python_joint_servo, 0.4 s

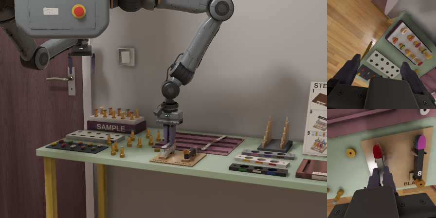R joints -34 86 -55 123 0 -36 118, 37 -393 58, 0 1 -100, -50 -87 -1, 12. L joints 34 -16 -30 76 13 -114 22, 533 -44 283, 0 0 -100, 0 -100 0, 94. Torso joints 669. Base. Camera -1977 -113 582, 97 -12 -19, -13 -99 0
right.servo_j([-0.602, 1.501, -0.960, 2.146, -0.006, -0.628, 2.055])
right.gripper.move(0.012)
left.servo_j([0.599, -0.276, -0.529, 1.333, 0.224, -1.989, 0.378])
left.gripper.move(0.094)
torso.move(0.669)
base.move(0.000, 0.000, 0.000)

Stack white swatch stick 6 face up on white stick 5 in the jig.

right.servo_j([-0.603, 1.488, -0.962, 2.143, -0.004, -0.644, 2.047])
right.gripper.move(0.008)
base.move(0.000, 0.000, -0.001)
